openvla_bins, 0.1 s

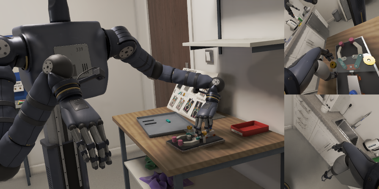R -113 137 677, 9 97 20, 60 11 -79, 96, tips 15 -12 123, 21 106 124, 4 106 125, -13 107 122, -28 104 102. L 277 167 1301, 10 98 20, 68 -21 70, 45, tips 15 -17 124, 24 -77 125, 7 -77 125, -10 -40 66, -22 -40 59. Base. Camera 524, -9 -97 -20

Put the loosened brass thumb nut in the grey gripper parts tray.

128 128 128 128 128 128 255 128 128 128 128 128 128 128 128 128 128 128 128 128 128 128 128 128 128 132 170 137 119 128 128 128 128 128 128 128 128 128 128 128 128 128 128 128 128 128 128
